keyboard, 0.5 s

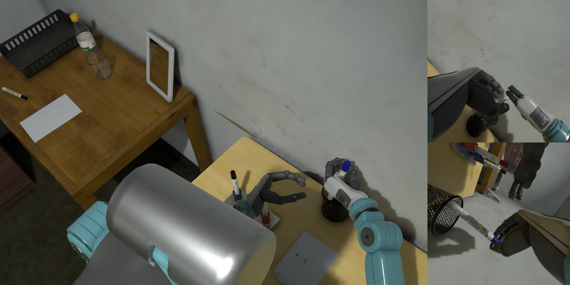R 198 909 597, 37 27 89, -89 -17 43, 9, tips 15 36 124, 21 60 125, 4 60 125. L 75 902 545, 100 0 -10, -10 0 -100, 23, tips 15 -27 124, 21 -66 125, 4 -66 125. Base. Camera 1836, -12 78 62, 99 16 0

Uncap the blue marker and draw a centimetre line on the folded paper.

R> a41 r41 s56 i10 q2 l11 x9 L> d10 f2 s6 x1
